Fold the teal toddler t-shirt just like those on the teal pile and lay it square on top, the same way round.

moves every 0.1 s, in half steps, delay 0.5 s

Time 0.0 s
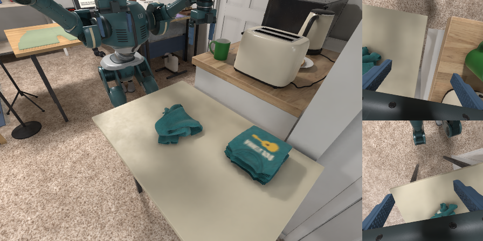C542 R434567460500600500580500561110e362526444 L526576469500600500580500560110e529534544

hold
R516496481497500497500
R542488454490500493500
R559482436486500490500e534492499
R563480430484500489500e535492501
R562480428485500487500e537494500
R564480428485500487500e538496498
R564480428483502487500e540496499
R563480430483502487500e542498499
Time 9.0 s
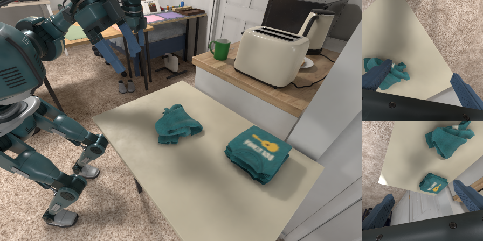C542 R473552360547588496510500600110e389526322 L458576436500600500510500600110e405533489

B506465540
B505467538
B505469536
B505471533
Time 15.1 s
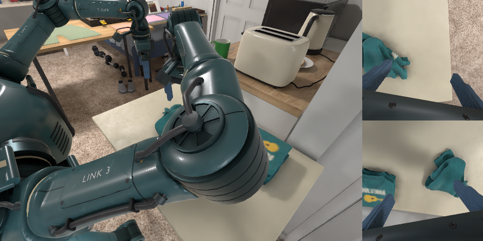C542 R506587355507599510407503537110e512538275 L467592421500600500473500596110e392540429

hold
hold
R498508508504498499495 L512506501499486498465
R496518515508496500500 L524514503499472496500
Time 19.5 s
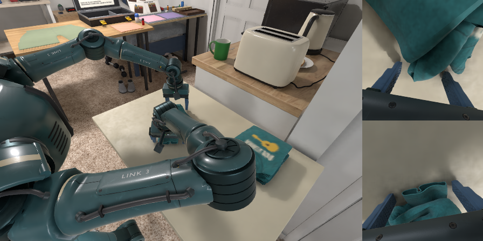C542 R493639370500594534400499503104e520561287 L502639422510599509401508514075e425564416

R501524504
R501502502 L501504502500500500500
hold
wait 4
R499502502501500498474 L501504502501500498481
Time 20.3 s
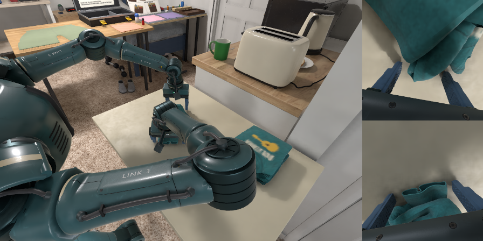C542 R493639370500594534400499503105e520561287 L502639422508599509401507514075e425564416

hold
hold
hold
hold
R504502501501502498497
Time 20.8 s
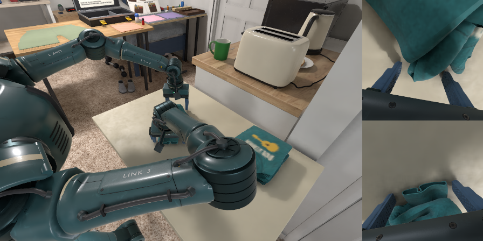C542 R493639370500594534400499503104e520561287 L502639422509599509401508514075e425564416

hold
hold
L502502501498500499500
R504504501500500500490 L502502501498500499481
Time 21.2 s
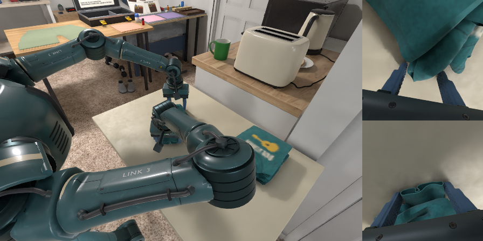C542 R492639370500594534400499503079e520561287 L502639422509599509401508514056e425564416

R504504501500500500490
R506502502499502498490
R504502501499500498490 L502502501
R502502501501500498490
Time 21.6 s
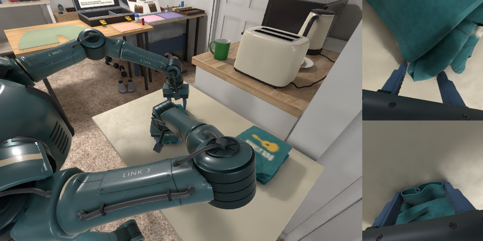C542 R492639370501594534400500503076e520561287 L502639422509599509401508514056e425564416

R502502501501500498495
hold
hold
R504504501500500500490 L500502500500500500490
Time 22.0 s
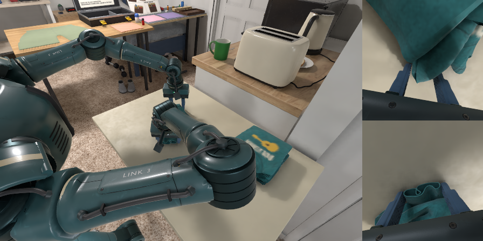C542 R493639371501594534400500503060e520561287 L502640422509599509401508514037e425564416

R504504501500500500490 L500502500500500500490
R504502499501502498490 L502502501500500500490
R504502499501502498490 L502500501500500500490
R504502501501500498490
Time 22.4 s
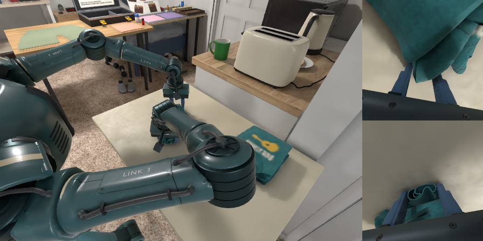C542 R493639371501594534400500503052e520561287 L502640422509599509401508514037e425564416

R504504501500500500492
hold
hold
hold
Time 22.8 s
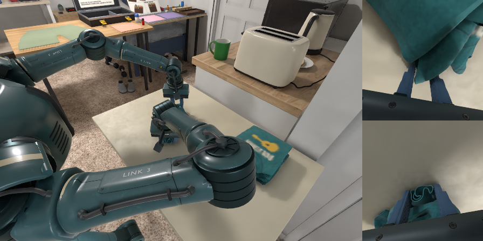C542 R492639371501594534400500504034e520561287 L502640422509599509401508514023e425564416

R502502501501500498490 L500502500500500500491
R502502501501500498490 L500502500500500500491
R504502501500500500491 L500502500500500500491
R504502501500500500492
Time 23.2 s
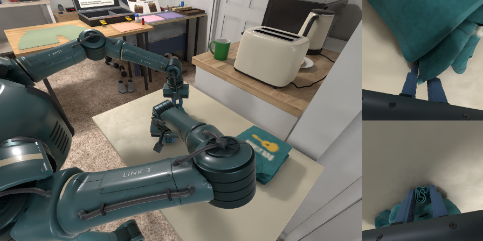C542 R493639371501594534400500503026e520561287 L502640422509599509401508514018e425564416

L500500500500500500495
hold
R500502500500500500495
hold
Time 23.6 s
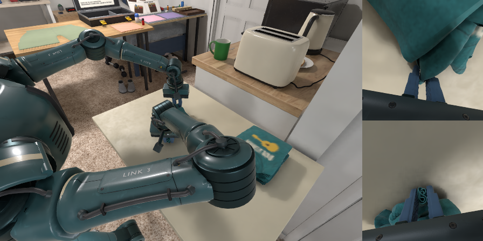C542 R492639371501594535400500503012e520561287 L502640422509599509401508514007e425564416

hold
hold
hold
hold
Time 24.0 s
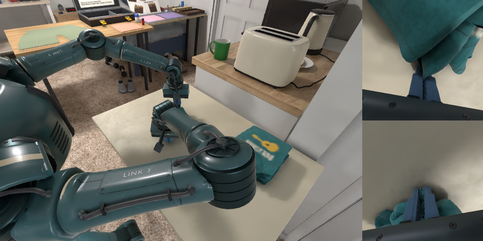C542 R493639371501594535400500503008e520561287 L502640422510599509401508514003e425564416

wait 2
R504482493 L492480500
R506460485 L480458497
R505446483498500499500 L476444497501502498500
R504448485 L476446497
R506450485 L476450497
R507448483500502500500 L474450495
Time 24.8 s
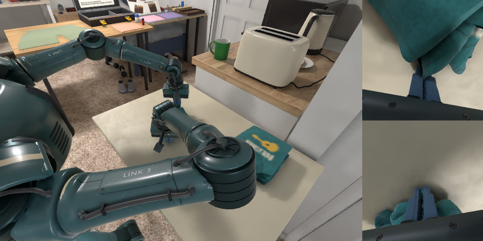C542 R493639371501594534400500503005e520561286 L502640422509599509401508514003e424563417

R507450483e493474473 L476448495499500498500
R506450485 L476448495
R506448487496498499500 L471448494498496501500
R505446489494494500500 L465448490497492503500
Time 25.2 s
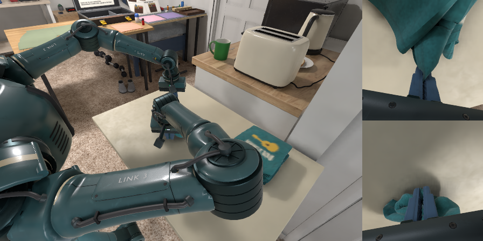C542 R494628367501594534400500503005e519556280 L497628421510599509402509515003e418554420

R507446491494494500500 L463446490496490505500e471462500
R507448491494494500500 L463446490496490505500e471462498
R507448491494494500500 L463446490496490505500e469468500
R507448491492494500500 L461448489495490505500e468474502
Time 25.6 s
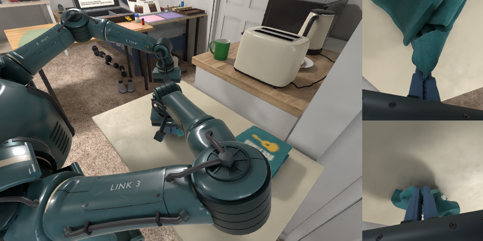C542 R496617364502594534400500504005e518551275 L492617421511599508402510515003e411547422

R507446491492494498500 L463448490495490505500e469474500
R507446491494494498500 L463446490495490503500e469472498
R507448491494494500500 L463446490497490503500
R507448491492494500500 L461448489496490505500
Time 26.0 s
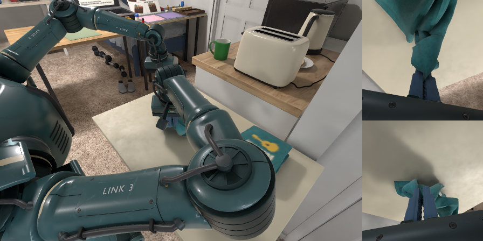C542 R497606361500596529400500499005e516548273 L484606419508599507401507507003e404540423

R507448491492494500500 L463448490496490505500
R507446491494494500500 L463446490495490505500
R507446491494494498500e501502511 L462446487495490505500
R505446491494496498500e511520520 L463446490497490503500
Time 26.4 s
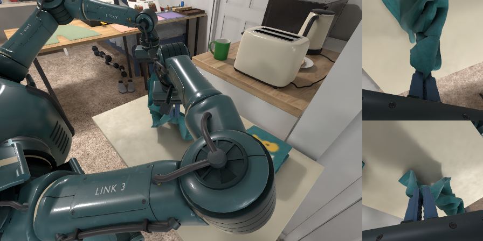C542 R498594360499597524400501495005e515544273 L476594417505600504400505499003e397534422

R505446491496498501500e509518521 L469442491
R502440492e501502517 L474438491499498502500
R498436493e497494518 L475436491
R498434493e495490519 L477434492
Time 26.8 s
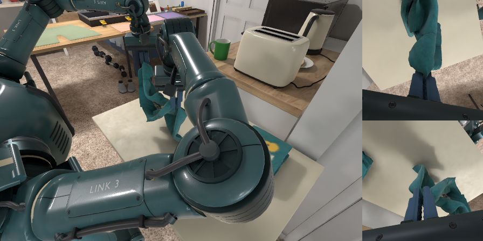C542 R500583358498598519400500490005e514541274 L468583414502600501400502492003e391530422

R500436494e494490521 L477434492
R500436494e494488523 L477434492
R500436494e493488525 L475436491
R498436493e491486526 L475436491
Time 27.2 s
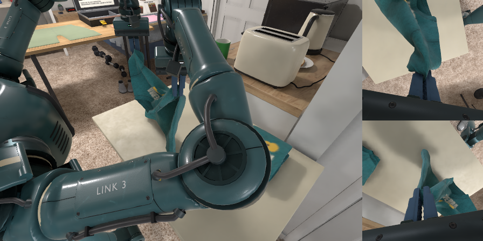C542 R500570356498599517401500489005e515543278 L461570412500600501401500489003e386525420

R497448495 L477434492
R497472497 L479440492
L487462494
L494488498
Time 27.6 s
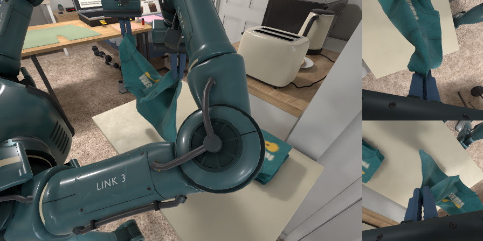C542 R500556354498599517401500489005e513541283 L457556411500600501401500489003e383521416

hold
hold
hold
hold
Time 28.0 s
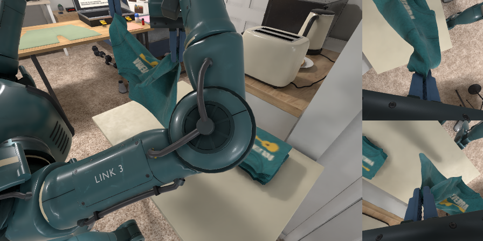C542 R500548353498599517401500489005e512539285 L452543409500600501401500489003e382518413

hold
hold
hold
hold
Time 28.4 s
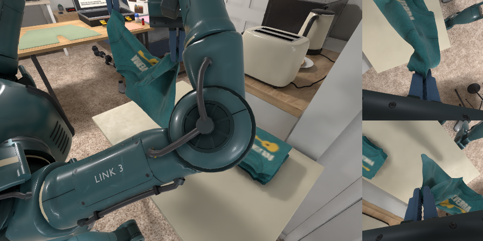C542 R500548354498599517401500489005e512539285 L451543409500600501401500489003e382518413

hold
R501500496500502500500 L498502501
R502502494 L493504504498498499500
R502502492500502500500 L490504506
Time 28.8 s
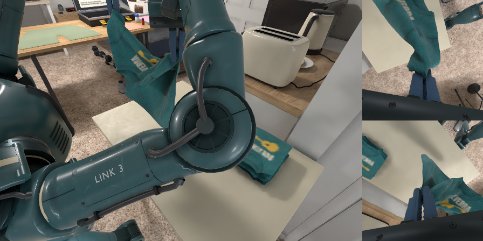C542 R500548354498599517401500489005e512539285 L451543409500600501401500489003e382518413

R502502492500502500500 L490504506
R502502492500502500500 L491506504
R500502492500502500500 L491506504
R500502492500502500500 L491506504
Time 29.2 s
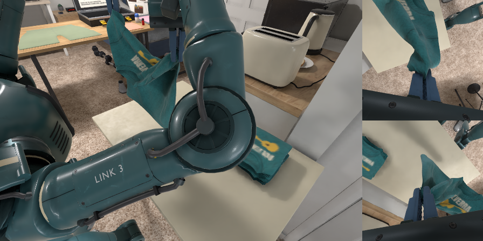C542 R500548353499599517401500490005e512539284 L451543409500600501401500488003e381518414

R503502490500502500500e499496487 L490504506e487498501
R502504492500502500500e498494485 L490504506
R500502492500504500500e497494487 L491506504
R502502492e496494484 L491506504
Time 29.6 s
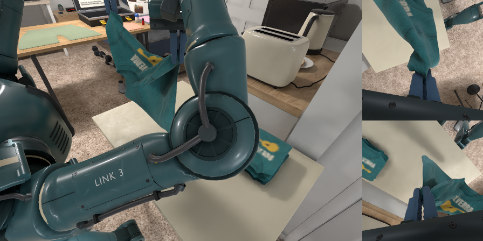C542 R500548352499599517400500491005e513539283 L449544410500600500401500488003e379519415

R502502492500502500500e497494487 L490506506
R502502492500502500500 L490504506
R502502492 L491506504
R503504490500502500500 L491506504
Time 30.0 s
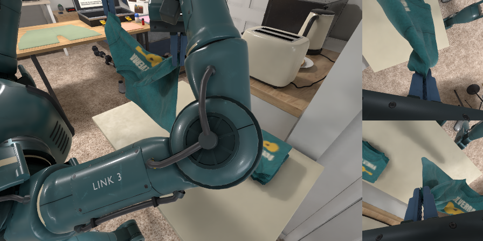C542 R500549350499599517400500493005e512539280 L447545411500600500401500488003e377519416

R501504490500504500500 L491506504
R500502492 L490504506
R502502492500502500500 L490504506
R502502492500502500500 L491506504
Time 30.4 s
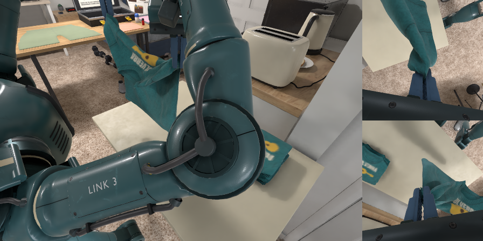C542 R501549348499598517400500495005e512538278 L445546412500600500401500488003e374519417

R502502492500504500500 L491506504
R502502492 L490504506
R502502492498502499500 L490504506
R502502492498502499500 L491506504
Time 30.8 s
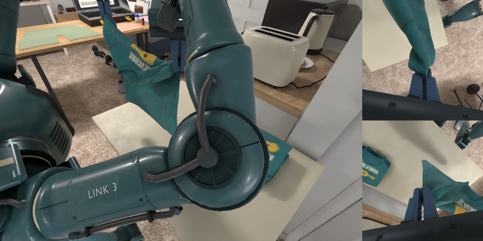C542 R501550346500598517400500497005e513539276 L443548413500600500401500488003e372520418

R500502492500502500500 L491506504
R501502490500504500500 L490506506
R503502490 L490504506
R502504492500502500500 L491506504
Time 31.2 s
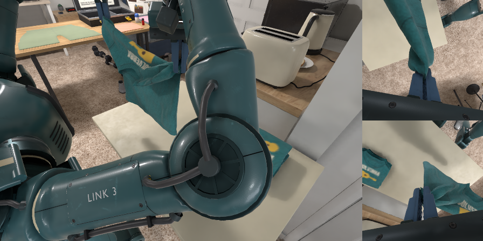C542 R502551345500598517400500499005e513540274 L441549414500600500401500488003e370521419

R502504492500502500500 L491506504
R502502492500504500500 L490506506
R502502492 L490504506
R502502492500502500500 L491504504
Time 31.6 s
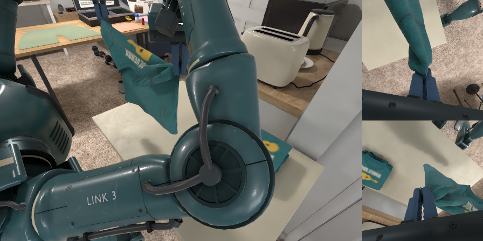C542 R502551343500599517400500501005e513540273 L439550415500600500401500488003e368522420

R503502490500502500500 L491504504
R503502490500504500500 L490506506
R500502492 L490506506
R502502494 L493504504
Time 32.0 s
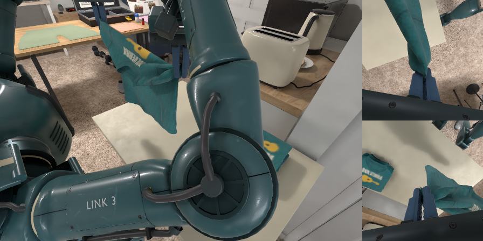C542 R502552341501599517400500503005e513541271 L437551416500600500401500488003e366524421

hold
hold
hold
hold
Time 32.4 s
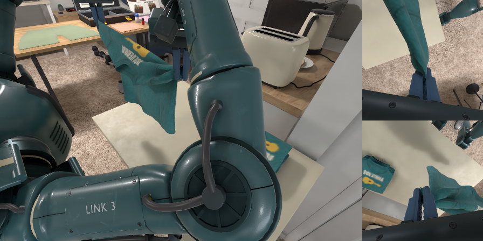C542 R502552339501599517400500505005e513541269 L435552417500600500401500488003e364525422

hold
hold
hold
hold
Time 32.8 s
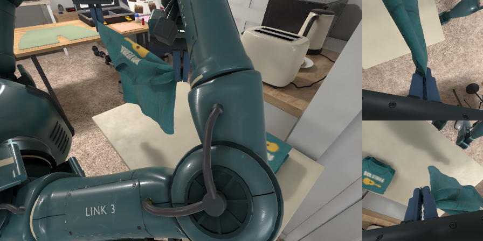C542 R503553339501599517400500505005e513542269 L434553417500600500401500488003e364525422

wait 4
R481516484500502500500 L481516484e477504500
R462530471 L465532469e458510503
R454536462 L454536462e453516506
R456536463 L454536462e455518506
R456538463 L457538461e457520505
R456538465 L457536461e460520503
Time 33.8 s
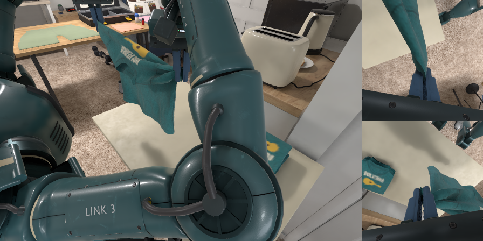C542 R502553339501599517400500505005e514542268 L434553417500600500401500488003e362525422

R456538465 L457536461e462522504
R454536464 L457536461e462522504
R454536462 L456538463e463522504
R461538468 L462538466e473528509
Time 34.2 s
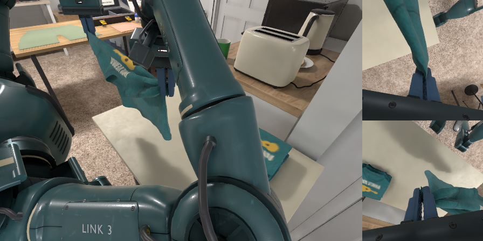C542 R493561331501598517400500506005e514546260 L425561410500600500401500488003e353529423

R490540493500504500500 L490538491e497528518
R522542519 L521540520
R540544534498506499500 L540542536
R542542535500506500500e508516508 L540542536
